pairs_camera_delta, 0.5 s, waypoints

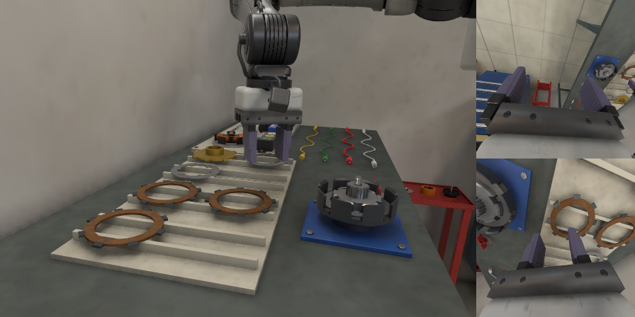R 45 -10 548, -2 96 27, -97 5 -23, 42. L 462 -155 251, -2 96 27, -96 -10 27, 94. Base. Camera 249, 2 -96 -27

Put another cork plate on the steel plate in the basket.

R: position x=-154 y=+11 z=+40 rotation rx=+0.0 ry=-0.6 rz=+0.3 | L: position x=+0 y=-1 z=+0 | base forward=+0 left=+0 turn_left=+0.0
